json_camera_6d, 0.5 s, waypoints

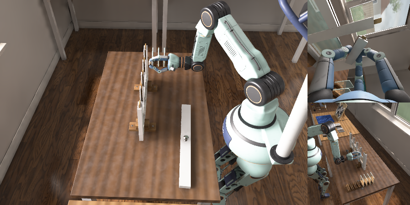R -9 -228 1456, -100 -4 3, 3 -100 -5, 13, tips 0 -27 147, 7 5 146, -7 5 147. Base. Camera 1097, 0 -69 -72
{"arm": {"position": [-0.009, -0.228, 1.456], "rotation": [-0.036, 0.047, -0.998, 0.034, -0.998, -0.048], "gripper": 0.013, "thumb": [0.000, -0.027, 0.147], "index": [0.007, 0.005, 0.146], "middle": [-0.007, 0.005, 0.147]}, "base": [0.000, 0.000, 0.000]}

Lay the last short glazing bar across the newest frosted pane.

{"arm": {"position": [-0.018, -0.230, 1.457], "rotation": [-0.040, 0.062, -0.997, 0.016, -0.998, -0.062], "gripper": 0.000, "thumb": [0.000, -0.010, 0.141], "index": [0.004, -0.006, 0.142], "middle": [-0.003, -0.007, 0.142]}, "base": [0.000, 0.000, 0.000]}
